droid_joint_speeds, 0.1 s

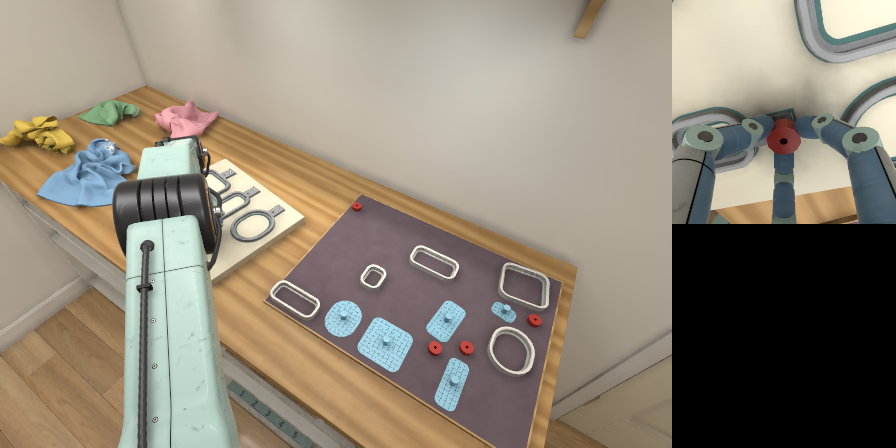R joints -51 69 45 -4 62 109, 426 540 868, 0 0 -100, 55 -83 0, 21, tips 0 -18 147, 15 10 146, -16 9 146. Torso joints 318. Base. Camera 81 -34 1551, 60 34 -72, 53 -84 4

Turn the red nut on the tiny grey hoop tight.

[0.00, 0.01, -0.02, 0.00, 0.01, 2.24, 0.96, 0.000, 0.000, 0.000, 0.000, 0.000, 0.000, 0.000, 0.000, 0.000, 0.000, 0.000, 0.000, 0.00]
